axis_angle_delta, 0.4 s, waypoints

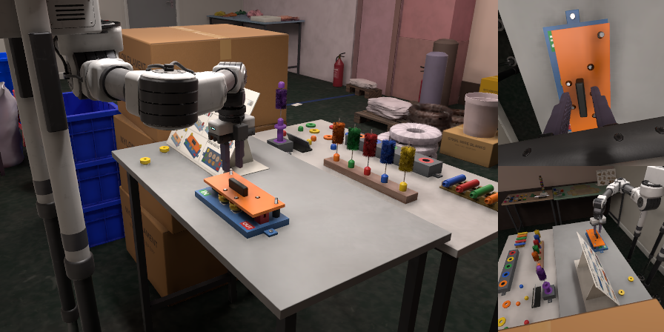R 522 -115 116, 0 0 -100, 99 11 0, 30. Base. Camera -26 -1035 550, 50 78 -38, 84 -55 0

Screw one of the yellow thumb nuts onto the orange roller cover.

position: 0.8 12.0 -1.2; rotation: -0.01 0.00 1.00 26.3; gripper: 4.8
base: 0.0 0.0 0.0
